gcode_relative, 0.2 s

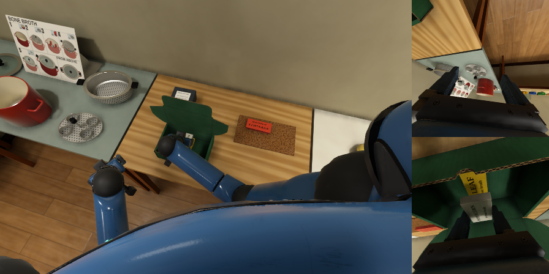R 504 -35 86, 46 -30 -84, 54 84 -1, 49. L 409 266 208, 55 32 -77, -50 87 0, 94. Base. Camera 92 -18 895, 44 -12 -89, -27 -96 0

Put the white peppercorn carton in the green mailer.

T1 G91 G1 X1.5 Y-2.3 Z-23.9 A0.0 B0.0 C0.0 S47.1
